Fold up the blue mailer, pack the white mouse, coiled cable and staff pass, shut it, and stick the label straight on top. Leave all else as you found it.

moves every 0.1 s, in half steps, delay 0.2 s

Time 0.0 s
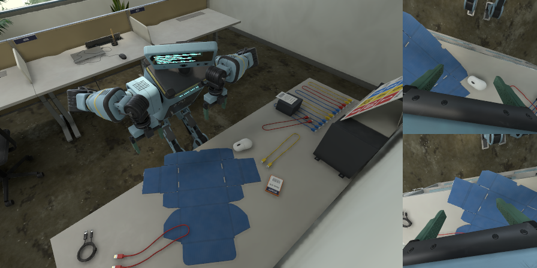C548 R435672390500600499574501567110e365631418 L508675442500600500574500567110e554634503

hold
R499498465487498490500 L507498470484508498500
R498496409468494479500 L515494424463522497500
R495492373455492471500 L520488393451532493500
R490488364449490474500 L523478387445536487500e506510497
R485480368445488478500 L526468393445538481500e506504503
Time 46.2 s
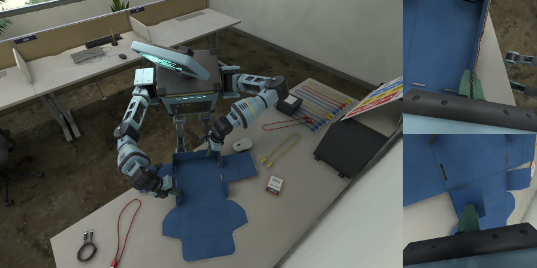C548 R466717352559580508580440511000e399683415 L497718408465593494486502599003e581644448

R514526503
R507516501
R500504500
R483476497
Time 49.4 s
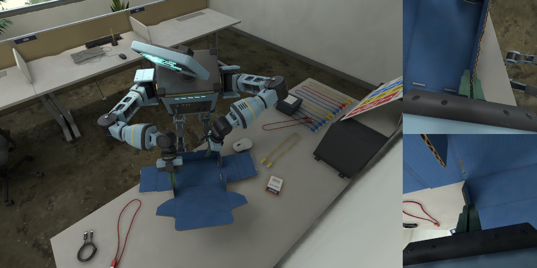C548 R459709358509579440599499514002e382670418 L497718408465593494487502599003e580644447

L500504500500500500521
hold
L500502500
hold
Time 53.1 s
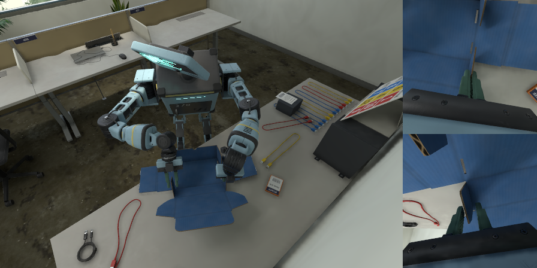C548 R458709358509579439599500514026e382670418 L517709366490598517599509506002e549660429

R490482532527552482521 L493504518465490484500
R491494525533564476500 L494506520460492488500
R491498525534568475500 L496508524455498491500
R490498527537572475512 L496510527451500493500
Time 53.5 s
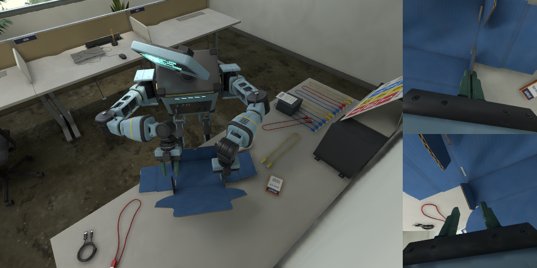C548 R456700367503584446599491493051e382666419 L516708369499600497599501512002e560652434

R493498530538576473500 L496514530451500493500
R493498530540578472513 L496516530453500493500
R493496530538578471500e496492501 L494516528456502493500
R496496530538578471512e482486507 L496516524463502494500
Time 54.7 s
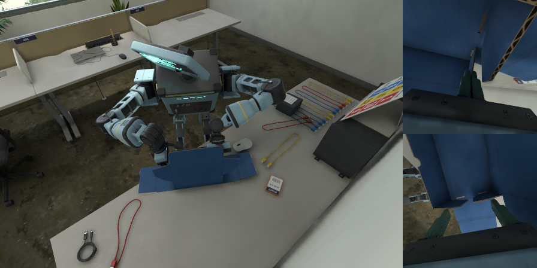C548 R453698381517598503513500401088e382668418 L514712381509573433599500514002e576645444

R499540496
R497536497500498500484
R499526499
R500526500499500501474
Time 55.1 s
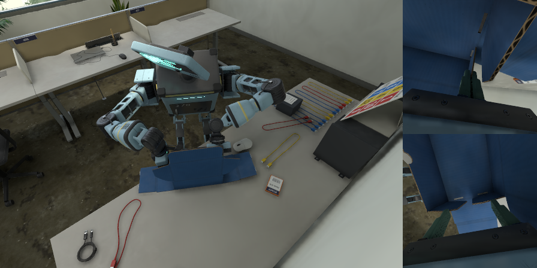C548 R453704380517598503513500401088e381671418 L514712381509573433599500514002e576645444

R500524500
R499522501 L501502499500500500524
hold
hold
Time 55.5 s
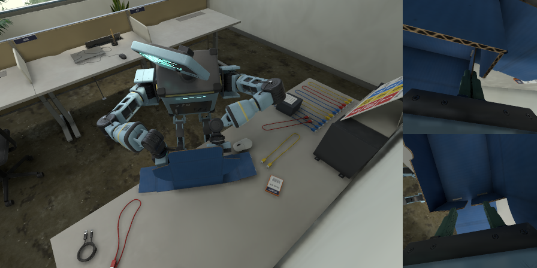C548 R453706380518598502513500401057e381672418 L514712381509573433599500514002e576645444

hold
L497494503
L493464530e501468516
L497436557504502501493e521464533
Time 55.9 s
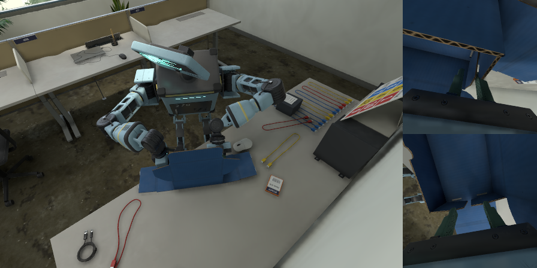C548 R453706380518598502513499401057e381672419 L514712381509573433599500514026e577645444

L531444551518504513500
L569474530535508527492e603530573
L599492512549510539500e613556583
L616502506555512544496e594564578
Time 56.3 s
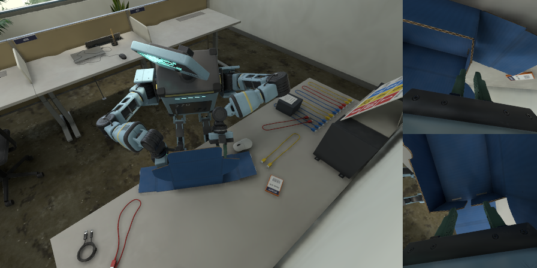C548 R453706380518598502513499401057e381672419 L518702391503579439599505512012e583640451

L619506504556514546500
L617508505553514546495
L605526509542512540500
L592548510525510531500
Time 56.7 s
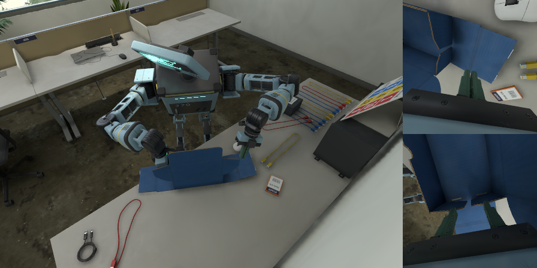C548 R453706380518598501513499401057e380672419 L539702392476592471595528510003e603653467

L566568507511506520500
L544580505504502510500e511532514
L513578501501500504500e506522503
L493566499
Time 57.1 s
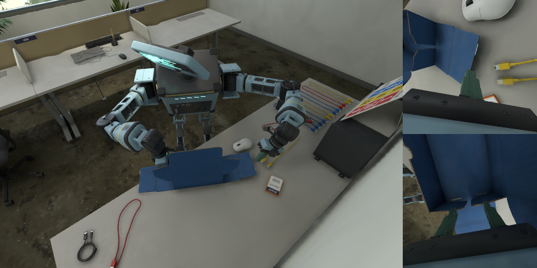C548 R453706380518598501513499401057e380672419 L559713394451587493586549512000e608664471

L489540497
hold
hold
hold
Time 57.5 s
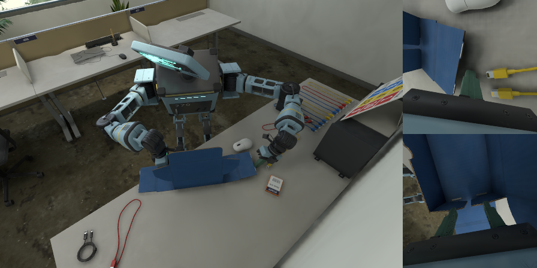C548 R453706380518598501513499401057e381672419 L559724394450586493586550512000e608668471

R500520503501498501497 L484496496
L470488493500500500510
L468476493499500499507
L473466496500500500514
L470460496
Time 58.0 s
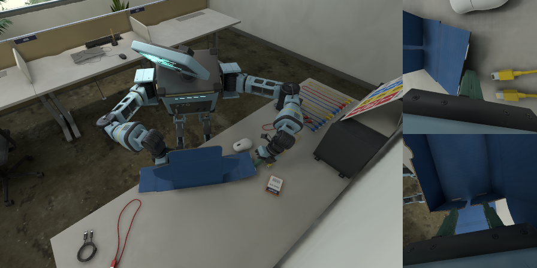C548 R453706380518598501514499401053e380672419 L556723393450587493586550512006e607668470

L465460493500500503533
L460466491499500507500
R499520501 L456476493499500510525e492490489
L456480493
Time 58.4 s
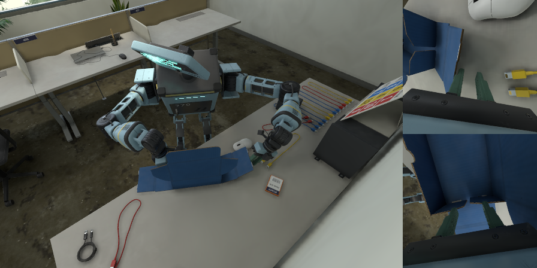C548 R453706380518598501514499401053e380672419 L551715393450586493585551512033e606665468

L456478493501500501524
L458474491
R499520501503500503500 L459472493500500500517
L455474491499500501500
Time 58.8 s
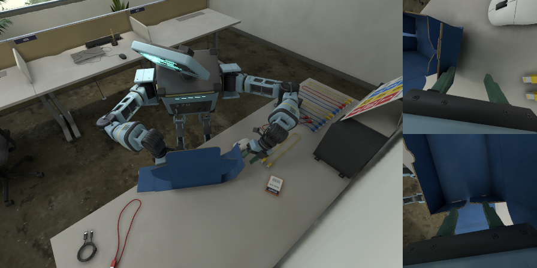C548 R453706380518598501514498401053e380672419 L542709392446584492583555512072e604663466

L448480490500500503503
L441488488500500506500e480488477
L435496488499500507497
L431502487
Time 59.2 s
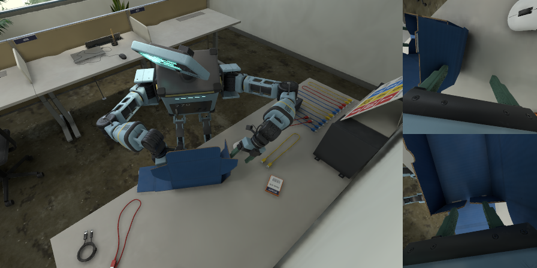C548 R453706380518598501514499401053e380672419 L533703390445583492582555512092e601660461

L428508487500500503483
L428514487500500494500
L435520488500500483491e448472456
L449522486496500470500
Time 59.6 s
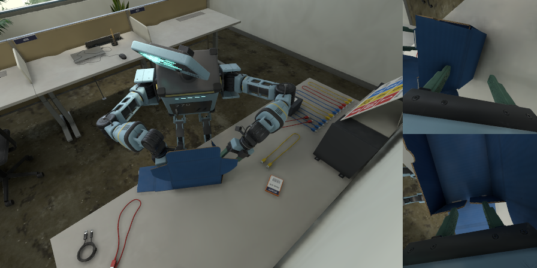C548 R453706380518598501514499401053e380672419 L518703388442581492580559511075e595659455

L466528486489498460500
L482536484483496457500
L494540483479496459493
L502542482476494462500
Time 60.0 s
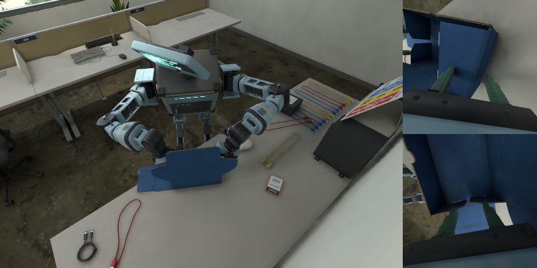C548 R453706380518598501514499401053e381672419 L507708386459590488590542510066e584652447

L507540484476492464491
L510538487480490460500
L514534489485488459493
L520526494492486460500
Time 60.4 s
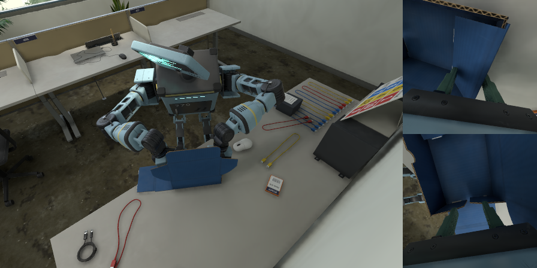C548 R453706380518598501514499401053e380672419 L507716383486595471598517509050e575645443

L527520499499486465465e459502481
L530512502500492477500
L531512503501496490500
L520512500503500497500
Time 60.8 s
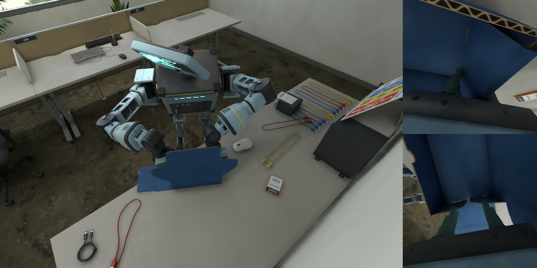C548 R453706380518598501514499401053e380672419 L511721382515592464598491518036e563642439

L509504494501500504492
L506500494501502510493
L503500494501502507500
L503500497503500503503
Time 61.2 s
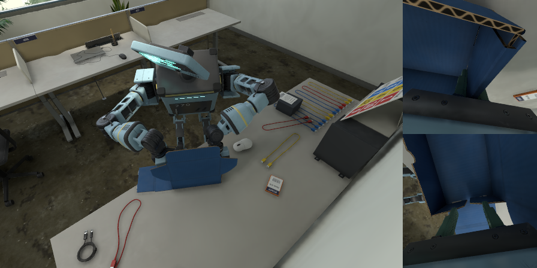C548 R453706380518598501514499401053e380672419 L512721382510592462599496515011e569643441

L501498499
L501506499
L501514499
L501518499
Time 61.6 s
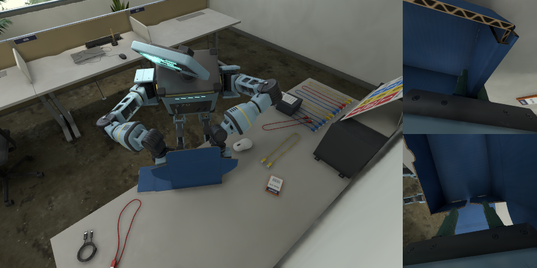C548 R453706380518598501514499401053e380672419 L513721382505593463599500513013e571644442

L501520499
L503522500
L504528499
L504532499
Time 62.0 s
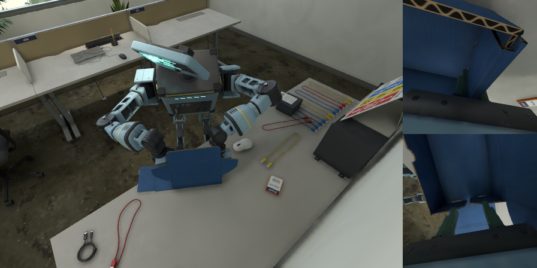C548 R453706380518598501514499401053e380672419 L513723382505593463599500513012e571645441

L504538499499500499488
L506538497
L506538497
hold
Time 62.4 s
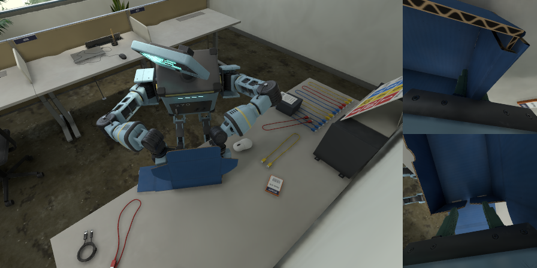C548 R453706380518598501513498401053e381672419 L513723382505593464599500513012e571646441

L507538499497498497505
hold
hold
L506536497496498499500
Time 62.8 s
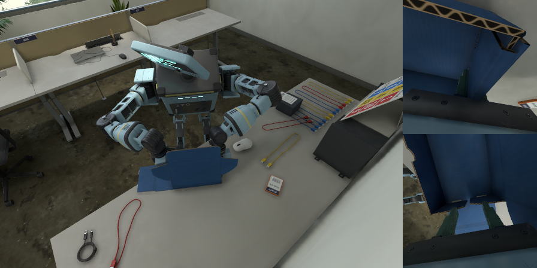C548 R453706380518598501513498401053e380672419 L513723382504593464599500513014e571646441

hold
L507536496
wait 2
L507524496
L507510496
R504516501 L507498496
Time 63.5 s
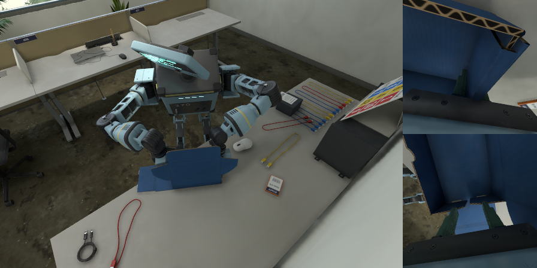C548 R453706380518598501513498401053e380672419 L513723382504594465599500513014e571646441

R511514503 L504488496493500499486e500486506
R517512506 L504488496494500500500
R516506504501500501506
R507486504
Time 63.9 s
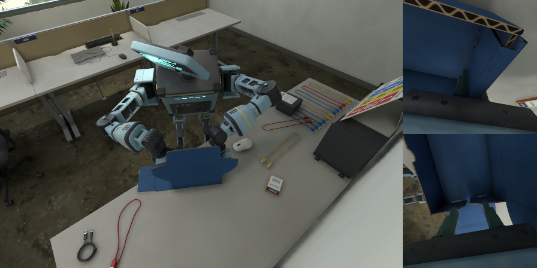C548 R454706380518598502513499401053e381672418 L513722382506593465599499514010e571645441

R492466500501498501489
R460454494497490500500
R435460488493476496481 L499500501499500501500
R425482487487450490500 L499500501500500506500
